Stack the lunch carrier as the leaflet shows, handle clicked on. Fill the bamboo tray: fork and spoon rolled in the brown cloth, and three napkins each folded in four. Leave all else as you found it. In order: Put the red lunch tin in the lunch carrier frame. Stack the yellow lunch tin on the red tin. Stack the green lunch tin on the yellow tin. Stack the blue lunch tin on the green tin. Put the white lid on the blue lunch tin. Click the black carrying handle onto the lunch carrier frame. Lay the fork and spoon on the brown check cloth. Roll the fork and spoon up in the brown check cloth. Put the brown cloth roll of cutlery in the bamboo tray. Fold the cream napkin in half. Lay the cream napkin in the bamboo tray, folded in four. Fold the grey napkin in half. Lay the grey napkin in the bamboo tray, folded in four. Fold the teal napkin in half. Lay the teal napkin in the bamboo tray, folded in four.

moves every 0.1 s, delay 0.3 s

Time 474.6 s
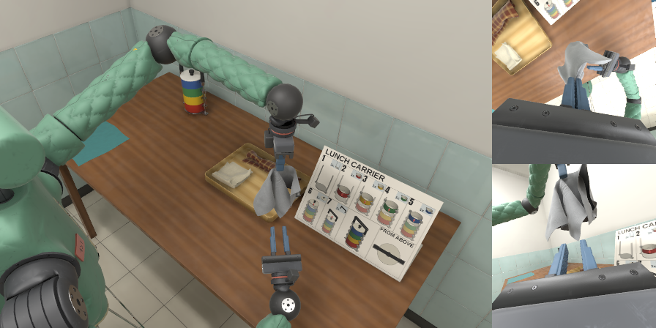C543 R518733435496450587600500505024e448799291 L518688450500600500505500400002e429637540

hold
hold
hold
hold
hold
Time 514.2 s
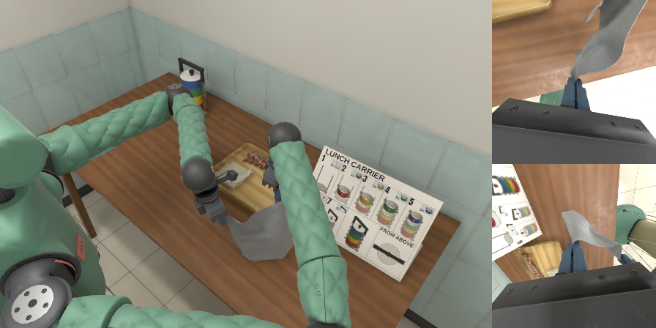C543 R518711443500600500434500425002e525677320 L477729436523597507537498407002e431695551

R496505515500509500500e502503517 L496495499498493503500
R496503516501509500500 L497494498498493503500
R496503515501510500500 L497495498498493503500
R496505515500510500500 L497495498498493503500
R496504515500509500500 L498495498498493503500
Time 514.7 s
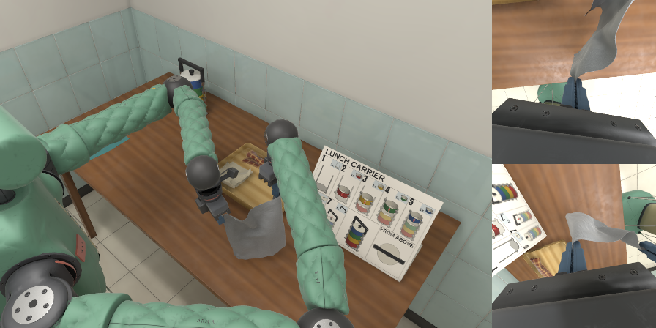C543 R517714451500600500422500438002e526677327 L475727436514599507549499413002e432687550

R496505516500509499500 L497495498497492503500
R495505517500509499500 L497495498497492503500
R494505518500509500500 L497495498498493503500
R492505519500506500500 L498495498498493502500
R490505520500503500500 L498495498498493502500
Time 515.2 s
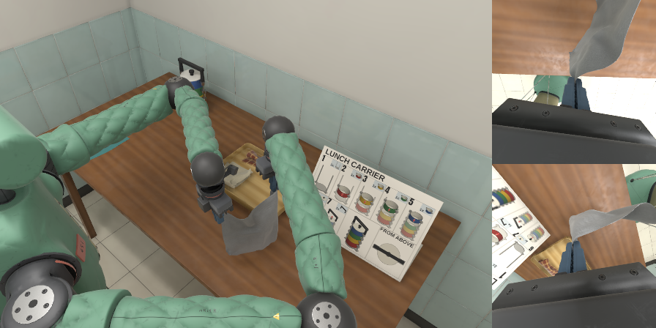C543 R516718460500600500411500454002e527678337 L474725435507600504562499422002e433688550

R490505519500502500500 L498496498498494502500
R491504517 L497496498498495502500
R492503513 L498496498499496502500
R494502509501501499500e500502511 L499497499499497501500
R497500504
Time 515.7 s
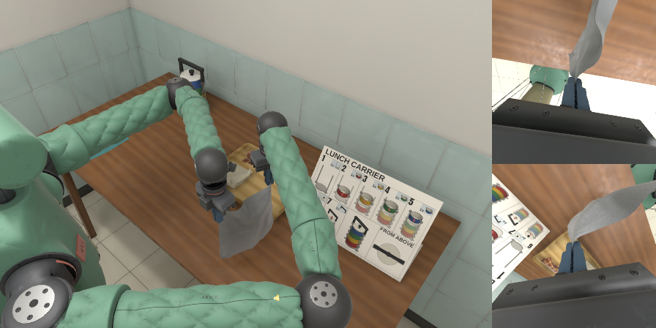C543 R512721470500600500407500462002e527679347 L474723434502600501572499430002e433688549

R498498501500500500500
hold
hold
hold
hold
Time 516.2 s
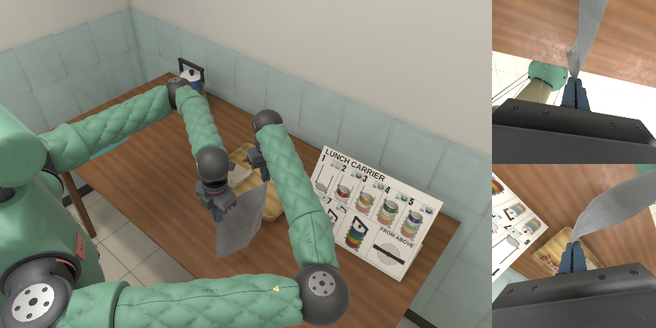C543 R510722474500600500407500463002e527679349 L474722433500600500574500433002e433688549

hold
hold
hold
L499499499
hold
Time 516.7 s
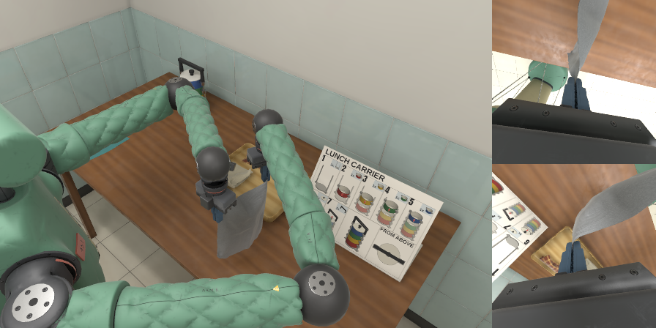C543 R510722474500600500407500463002e527679349 L474722433500600500574500433002e433688549

hold
hold
hold
hold
hold
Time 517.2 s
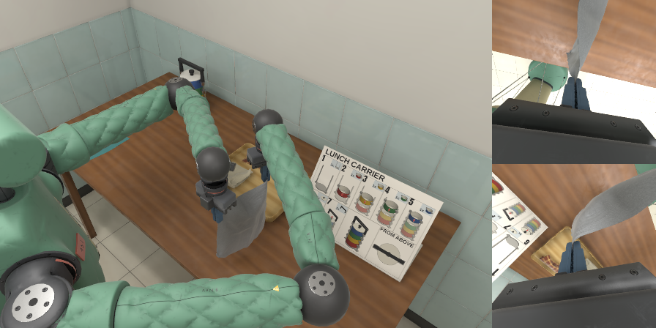C543 R510722474500600500407500463002e527679349 L474722433500600500574500433002e433688549

hold
hold
R500502498500501500500 L500501498
R503505497 L502504496
R506508496500502500500 L504508493
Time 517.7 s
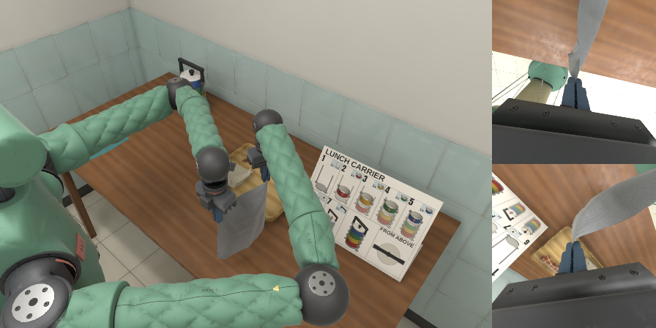C543 R510722474500600500407500463002e527679349 L474722433500600500574500433002e433688549

R507510495500502500500 L506510492
R509513492500502500500 L508513491
R511514491500503500500 L509515489
R512515490500503500500 L510515488
R512515489500503499500 L511515488
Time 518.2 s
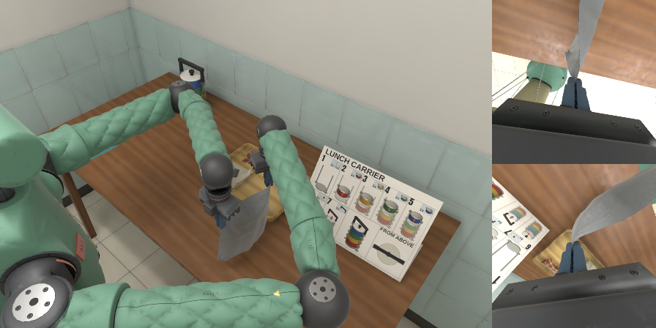C543 R514728471500600500406500466002e527682346 L477728430500600500574500433002e436691546

R512514489500503499500 L511515489
R512514489500503500500 L511514488
R511514489500503500500 L512513489
R512514488500503500500e500507491 L512514488
R512513488500502500500 L512514488e508510489
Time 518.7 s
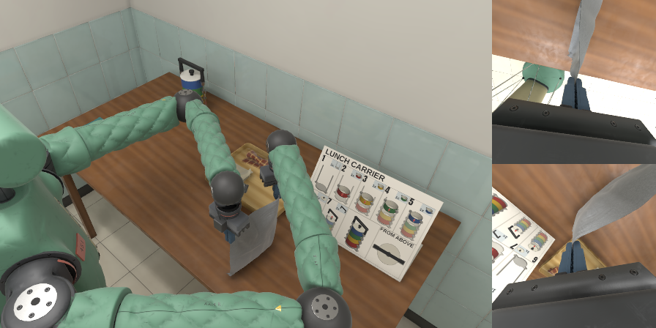C543 R521737465500600500404500471002e527687339 L484737423500600500574500433002e442696540

R513512489500503500500 L512513488
R513511488500503500500 L513511488
R512513487500503499500 L512513488
R513512488500503499500 L513511487
R513512488500503500500 L513512487
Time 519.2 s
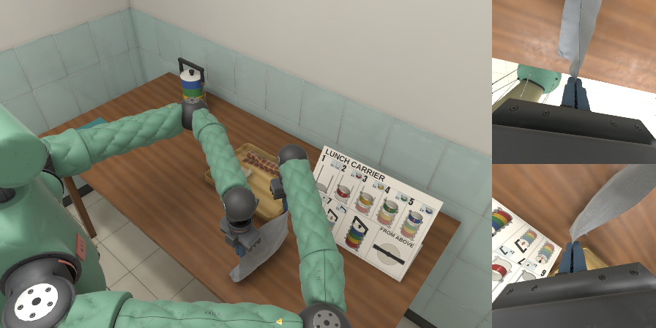C543 R529745458499600500403499476002e527689332 L491745416500600500574500433002e447700533

R512511488500503500500 L513512487
R512511487500503500500 L513511488
R514511487500503500500 L513510488
R514510487500503499500 L513510487
R514510487500504499500 L514510486
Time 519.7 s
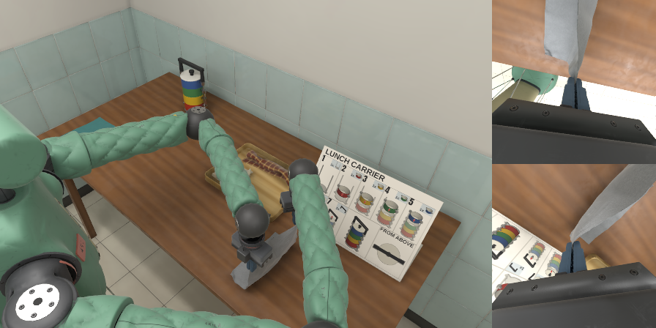C543 R537752451500600500402500482002e526693325 L499752409500600500574500433002e452704525

R513509486500504500500 L514509486
R513508487500504500500 L514509487
R514508487500504500500 L513509486e508504484
R515509486500505500500 L514508486
R515508486500505499500 L514507487
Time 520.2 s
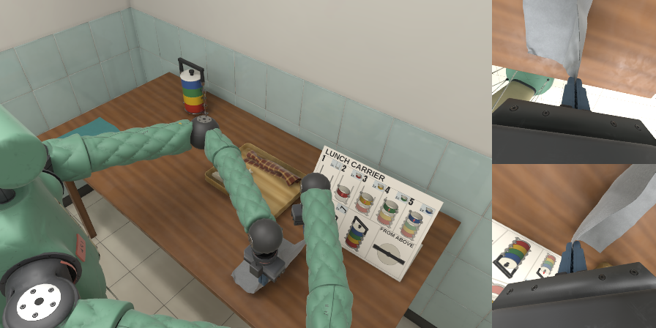C543 R545758444500600500401500489002e525697319 L508758402500600500574500433002e456708516

R514507486499504499500e499505497 L515508486
R514505486499503500500e499502496 L515506486
R515504486500503500500e499503496 L515504486
R515505485500504500500 L515504485
R513504487500503500500 L513503487
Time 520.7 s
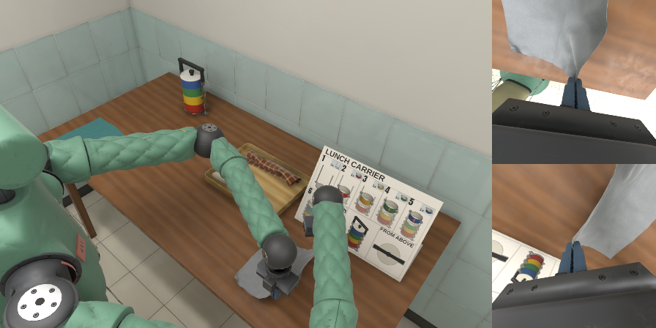C543 R554763436500600500400500496002e523698314 L516763394500600500574500433002e461709507

R511502490500502500500 L510502489
R508501493500502499500 L508501493
R505500495 L505500495
R501499497500501500500 L502499497
hold
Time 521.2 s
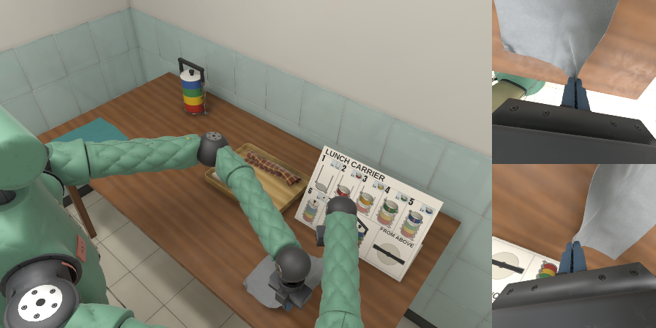C543 R561766429500600500400500501002e523699310 L523766387500600500574500433002e464710499

hold
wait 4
L498498501
hold
L499498501
hold
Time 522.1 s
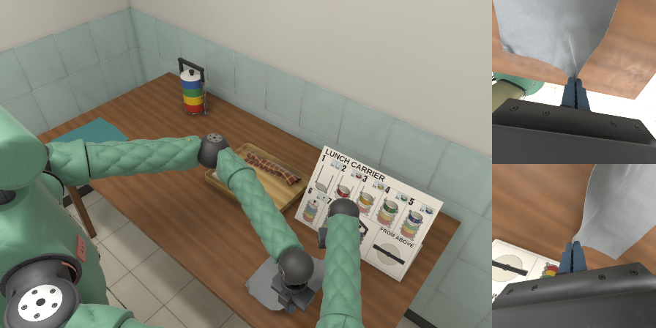C543 R562766428500600500400500502002e522699309 L524766386500600500574500433002e464710497

hold
R497498502499499499500 L497499502
R495498505 L494498505499500499500
R492498507498498498500 L492498507498500498500
R490498509498497498500 L490498508498500498500
